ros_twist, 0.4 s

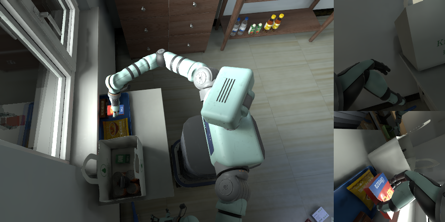R 544 -254 200, 29 -11 -95, 4 99 -11, 45, tips 13 8 105, 18 65 106, 3 66 105. L 356 318 67, 29 -41 -87, -95 -24 -21, 72, tips 13 3 105, 18 -82 106, 3 -81 105. Base. Camera 302 219 1277, -4 -37 -93, -99 12 0

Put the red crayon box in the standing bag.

right_twist: {linear: {x: -0.016, y: 0.198, z: 0.116}, angular: {x: -0.19, y: 0.11, z: -0.04}}
right_gripper: {position: 0.030}
right_thumb: {thumb_x: 0.000, thumb_y: 0.000, thumb_z: 0.000}
right_index: {index_x: 0.000, index_y: 0.003, index_z: 0.000}
right_middle: {middle_x: 0.000, middle_y: 0.000, middle_z: 0.000}
left_twist: {linear: {x: 0.000, y: 0.001, z: 0.000}, angular: {x: 0.00, y: 0.00, z: 0.00}}
left_gripper: {position: 0.072}
left_thumb: {thumb_x: 0.000, thumb_y: 0.000, thumb_z: 0.000}
left_index: {index_x: 0.000, index_y: 0.000, index_z: 0.000}
left_middle: {middle_x: 0.000, middle_y: 0.000, middle_z: 0.000}
cmd_vel: {linear: {x: 0.000, y: 0.000}, angular: {z: 0.000}}
